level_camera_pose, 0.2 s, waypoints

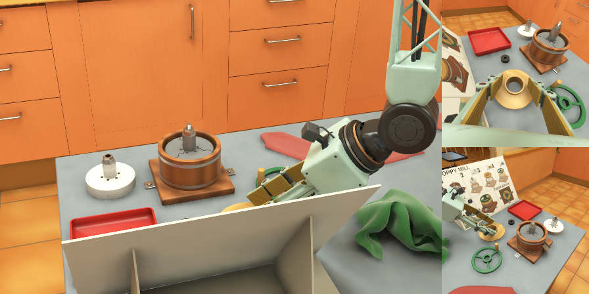R 69 658 824, -67 71 23, 33 0 95, 76. Camera 706, 0 53 85, 100 -1 0
R517665456433571523533500595076

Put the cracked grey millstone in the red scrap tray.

R516659458434571525535500594076
